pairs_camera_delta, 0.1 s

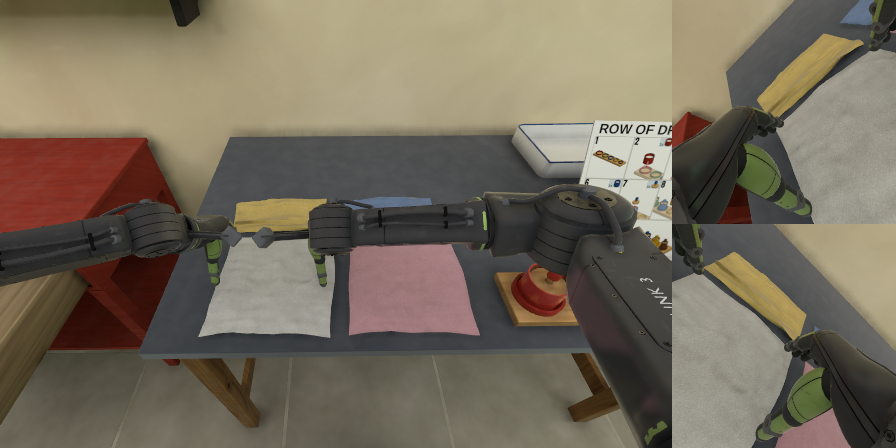R -32 69 645, -1 69 72, -11 -72 69, 96, tips 15 -12 123, 21 106 124, 4 106 125, -13 106 121, -27 101 104. L -233 68 648, 1 69 73, -9 72 -69, 96, tips 15 12 123, 21 -106 124, 4 -106 126, -12 -107 122, -28 -103 103. Base. Head 0 46. Camera 574, 0 -69 -72

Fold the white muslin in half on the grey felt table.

R: position x=+0 y=+6 z=+1 rotation rx=-0.1 ry=+0.2 rz=+0.5 thumb thumb_x=+0 thumb_y=+0 thumb_z=+1 index index_x=+0 index_y=+0 index_z=+0 middle middle_x=+0 middle_y=+0 middle_z=+0 ring ring_x=+0 ring_y=-1 ring_z=+0 little little_x=+0 little_y=+3 little_z=-2 | L: position x=+0 y=+6 z=+1 rotation rx=+0.0 ry=+0.3 rz=+0.3 thumb thumb_x=+0 thumb_y=+0 thumb_z=+0 index index_x=+0 index_y=+0 index_z=+0 middle middle_x=+0 middle_y=+0 middle_z=+0 ring ring_x=+0 ring_y=+1 ring_z=+0 little little_x=+0 little_y=-1 little_z=-1 | base forward=+0 left=+0 turn_left=+0.0
